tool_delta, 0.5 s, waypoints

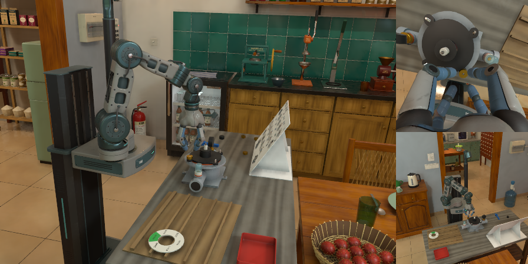R -13 541 1344, 1 100 0, -70 0 -71, 41, tips 0 -30 157, 30 0 157, 0 30 157, -30 0 157. Base. Camera 705, 1 34 94, 100 -3 0

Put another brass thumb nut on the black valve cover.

R499430454500499441501t500500500i500500500m500500500r500500500
